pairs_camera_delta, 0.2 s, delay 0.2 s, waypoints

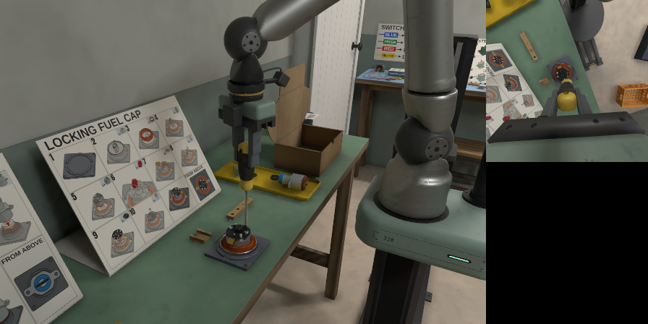R 7 -9 757, 1 91 41, 67 30 -68, 31. Base. Camera 1327, 1 -91 -40

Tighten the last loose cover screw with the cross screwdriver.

position x=+1 y=+0 z=+0 rotation rx=+0.6 ry=-47.6 rz=-21.1 grip=-31 | base forward=+0 left=+0 turn_left=+0.0
